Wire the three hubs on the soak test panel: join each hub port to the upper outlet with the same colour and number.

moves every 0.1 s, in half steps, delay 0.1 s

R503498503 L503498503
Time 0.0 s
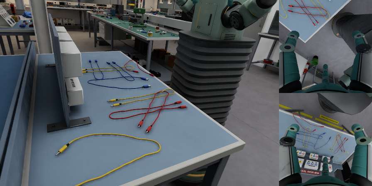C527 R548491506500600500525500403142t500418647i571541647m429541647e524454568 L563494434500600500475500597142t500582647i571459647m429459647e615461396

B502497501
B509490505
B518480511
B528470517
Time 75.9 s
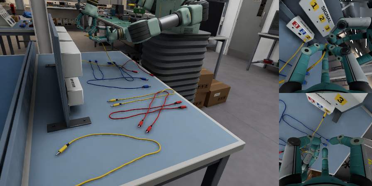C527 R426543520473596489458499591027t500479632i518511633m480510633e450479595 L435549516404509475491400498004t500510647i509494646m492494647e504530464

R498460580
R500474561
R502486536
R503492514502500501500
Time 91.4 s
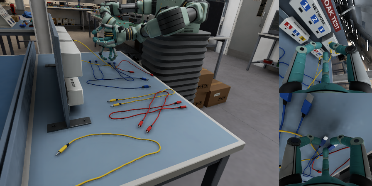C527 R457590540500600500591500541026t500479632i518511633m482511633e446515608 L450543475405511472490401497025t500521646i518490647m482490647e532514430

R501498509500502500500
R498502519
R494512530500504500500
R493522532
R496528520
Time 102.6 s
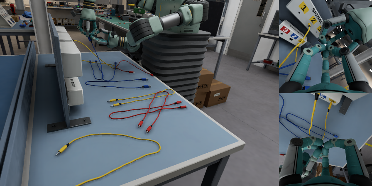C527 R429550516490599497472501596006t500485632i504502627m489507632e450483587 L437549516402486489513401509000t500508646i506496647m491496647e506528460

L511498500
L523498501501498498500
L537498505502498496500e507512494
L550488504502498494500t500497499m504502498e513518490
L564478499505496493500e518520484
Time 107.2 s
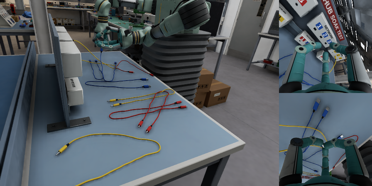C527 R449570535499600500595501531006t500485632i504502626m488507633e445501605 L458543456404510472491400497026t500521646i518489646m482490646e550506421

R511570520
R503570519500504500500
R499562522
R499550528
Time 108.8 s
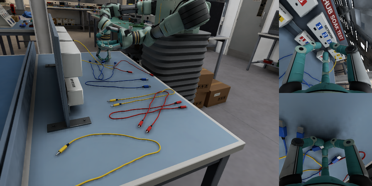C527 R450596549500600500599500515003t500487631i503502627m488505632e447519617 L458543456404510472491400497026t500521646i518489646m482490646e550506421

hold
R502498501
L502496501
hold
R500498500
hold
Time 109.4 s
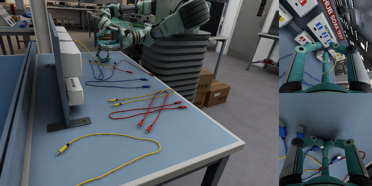C527 R450596549500600500599500515003t500487632i503502626m488505632e447519617 L458543456404510472491400497026t500521646i518489646m482490646e550505421

Ri497497497m509492493
R502498501
Rt500504498i499498499m505496497
Rt500501500i500501500m500499500
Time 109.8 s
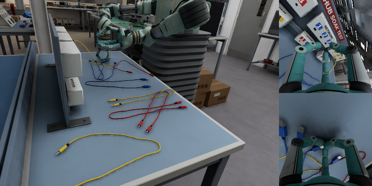C527 R450596549500600500599500515003t500487632i503501626m488506632e447519617 L458543456404510472491400497026t500521646i518489646m482490646e550505421

Rt500498500i501501500m499500500
Rt500497499i503502500m497500499
Rt500496499i504502500m497501499
Rt500493500i510505502m494503499
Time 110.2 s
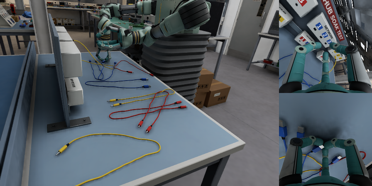C527 R450596549500600500599500515008t500484632i504503626m487507632e447519617 L458543456404510472491400497026t500521646i518489646m482490646e550505421

Ri511506504m495503500
Rt500498501i509506505
Ri506504504m499501501
hold
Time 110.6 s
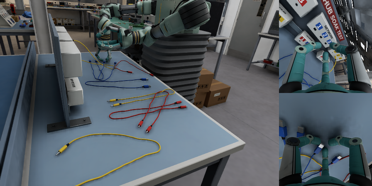C527 R450596549500600500599500515024t500479632i515509631m481510632e447519617 L458543456404510472491400497026t500521646i518489646m482490646e550505421

Ri502501501
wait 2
Ri501500501
R502492501
R502484501
R503470499
R503454493
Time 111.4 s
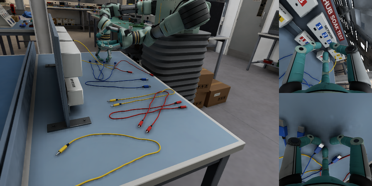C527 R450595549500600500599500515025t500479633i518510633m482510633e447518617 L458543456404510472491400497026t500521646i518489646m482490646e550505421

R504444485
R507446475
R506458472
R506472476
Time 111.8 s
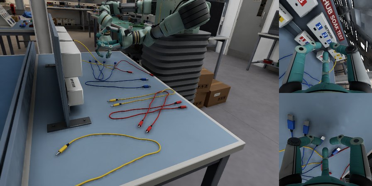C527 R450587546500600500599500514025t500479633i518510633m482510633e446513615 L458542456404510472491400497026t500521646i518489646m482490646e550505421

R504482486
R502492494
hold
hold
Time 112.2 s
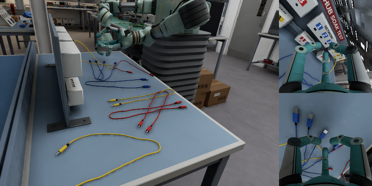C527 R451583543500600500599500515025t500479633i518510633m482510633e446511612 L458543456404510472491400497026t500521646i518489646m482490646e550505421

hold
hold
R500512504500504500500
R497526507500508500500
R496546509500512500500
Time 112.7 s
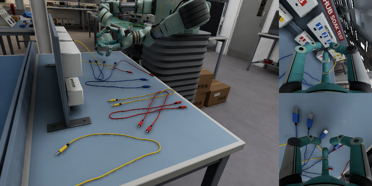C527 R451585543500600500599500513025t500479633i518510633m482510633e446512612 L458543456404510472491400497026t500521646i518489646m482490646e550505421

R496552509500514500500
R499550508
R499536506
R499522502
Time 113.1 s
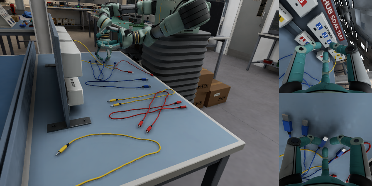C527 R450594544500600501600500506025t500479633i518510633m482510633e446518612 L458543456404510472491400497026t500521646i518489646m482490646e550505421

R502512501
hold
hold
hold
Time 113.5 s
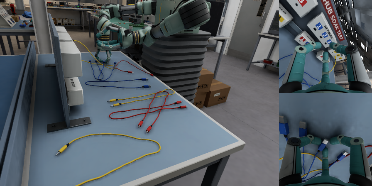C527 R450596544500600501600500506025t500479633i518510633m482510633e447520612 L458543456404510472491400497026t500521646i518489646m482490646e550505421

R501498503t500504500i496498500m504498500
R501500503t500505500i495498500m505498500
Rt500505500i495498500m505498500
Rt500499500i498499500m501500500
Rt500502498i497497497m504497497
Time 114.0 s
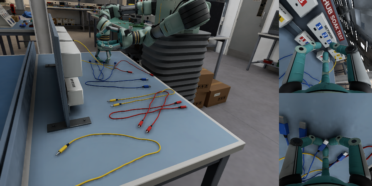C527 R450596544500600501600500507018t500483633i514509633m485509633e447520612 L458543456404510472491400497026t500521646i518489646m482490646e550505421

Rt500505496i493495494m508495494
Rt500508495i490493492m510493492
Ri492494494m508494494
Rt500508496i495494496m505493496
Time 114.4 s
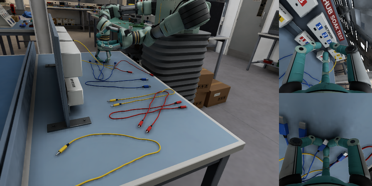C527 R450597544500600501600500506011t500483631i509507630m491509630e447520612 L458543456404510472491400497026t500521646i518489646m482490646e550505421

Rm502492498
Ri497494497
hold
Rm501491497
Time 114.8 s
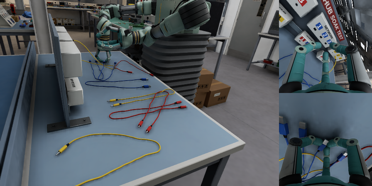C527 R450597544500600501600500506010t500483632i509507630m492508630e447520612 L458543456404510472491400497026t500521646i518489646m482490646e550505421

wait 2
Ri498494497m500490497
hold
R502498501
R502494501
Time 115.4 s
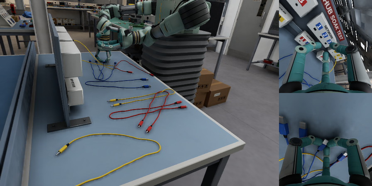C527 R450597544500600501600500506011t500483632i509507631m492508631e447520612 L458543456404510472491400497026t500521646i518489646m482490646e550505421

R502490501t500509494i498494497m499490497
R502474501
R502452501
R502420501
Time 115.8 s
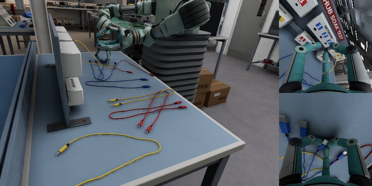C527 R450594544500600501600500506011t500482632i509506631m491508631e446519612 L458543456404510472491400497026t500521646i518489646m482490646e550505421

R502390501i499493497
R495376496500496500500
R487374484500488500500
R479394473499468502500
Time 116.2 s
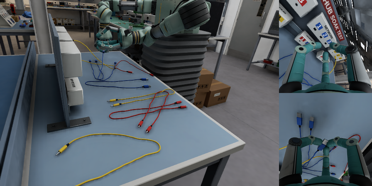C527 R449576544500600500600500508011t500482632i509506631m491507631e446509613 L458542456404510472491400497026t500521646i518489646m482490646e550505421

R476418466498438504500 L502498501
R473444462500414504500i500493497
R471456457500400504500
R466464453502398505500 L498498514
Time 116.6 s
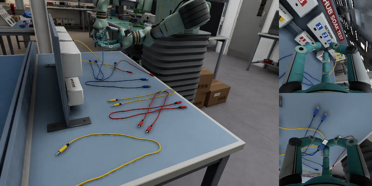C527 R444562537498600500590502544011t500482632i509506631m491507631e446497609 L458543456404510472491400497026t500521646i518489646m482490646e550505421

R465466450501396507500 L494496534
R462468447503398508500 L485496570
R459466448503398508500 L476496601e403532548
R461468448504400506500 L470498626
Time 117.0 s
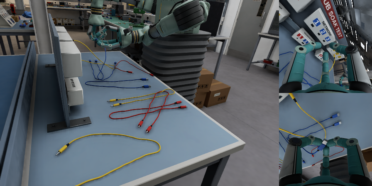C527 R438557528495600499547503588011t500482632i510506631m491507631e447490600 L457542463404510472491400497026t500521646i519489646m482490646e546507422

R463470454504404506500 L465496637
R470474459504416506500 L468496634499500502500
R476476466504430506500t500511493m499491497 L472496621e407558584
R482482475502448505500 L480496596e428538571
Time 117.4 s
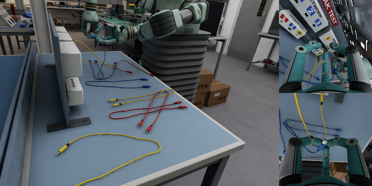C527 R431552519492600498493501600011t500482632i510506631m491507631e449485590 L450543486404510472491400497026t500521646i519489646m482490646e526517435

R490486483500464504500 L486496568e451524553
R495492491501480503500 L492496538
R500494496 L498496519
hold
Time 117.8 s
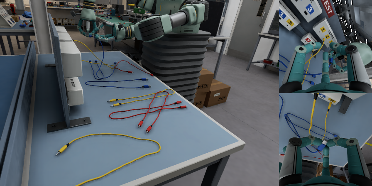C527 R429550516491600497472500596011t500482632i510506631m491508631e450483586 L447542497404509472491400497026t500521646i519489646m482490646e516524446

hold
hold
hold
hold
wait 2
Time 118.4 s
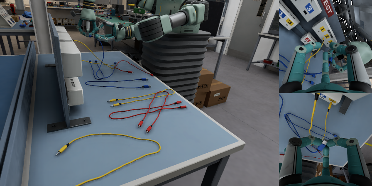C527 R429550516491600498472500596011t500482632i510506631m491508631e450483586 L448542497404509472491400497026t500521646i519489646m482490646e515525446

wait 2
L500498515
L498498530500502500500
L497500553500504500500
Rt500511492i500494498 L495502567499504502500
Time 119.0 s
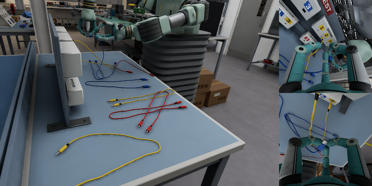C527 R429550516491600498472500596011t500482632i510506631m491508631e450483586 L447542500404509473491400497026t500521646i519489646m482490646e514526448

L495504578499504502500
L492504579499504502500
L488514564500504500500e469510552
L480524546500504500500
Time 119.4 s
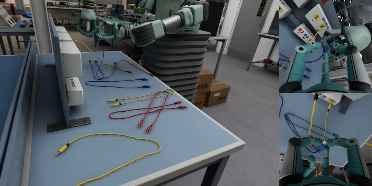C527 R429550516491600498472500596011t500482632i510506631m491508631e450483586 L445543513404508475492400498026t500521646i519489646m482490646e509532457

L471526522499504502500
R502498501 L465522505
L465512496
L470502494
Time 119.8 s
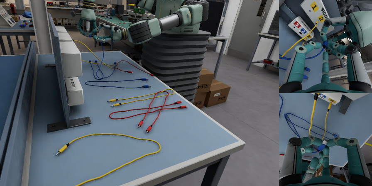C527 R429550516491600498472500596011t500482632i510506631m490508631e450483586 L440548517403508477493400498026t500521646i519489646m482490646e505531463

L480498496
L488496497
hold
hold
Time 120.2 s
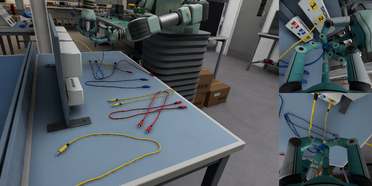C527 R429550516491600498472500596011t500482632i510506631m491508631e450483586 L436548516403508477492400498026t500521646i519489646m482490646e504528463

hold
hold
hold
hold
L503496499
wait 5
Lt500497500i497502500m503502500
Lt500496500m504503500
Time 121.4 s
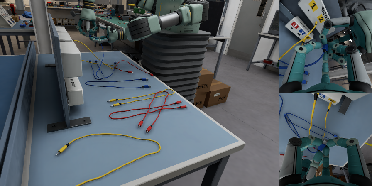C527 R429550516491600498472500596011t500482632i510506631m491508631e450483586 L436548516403508477492400498026t500521646i518489646m482489646e504527463

Lt500496500i496502500
Lt500496500i496502500m505503500
Lt500496500i496502500m505503499
Lt500496500i496502500m503502499
